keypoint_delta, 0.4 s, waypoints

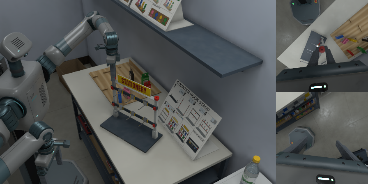R -362 985 723, 0 100 0, -12 0 -99, 128. L -150 916 1371, 0 100 0, 6 0 100, 26. Base. Camera 1999, 0 60 80, 100 0 0

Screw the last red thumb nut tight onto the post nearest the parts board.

R500500500500500500500500500 L500500500515500465485499536 B500500500
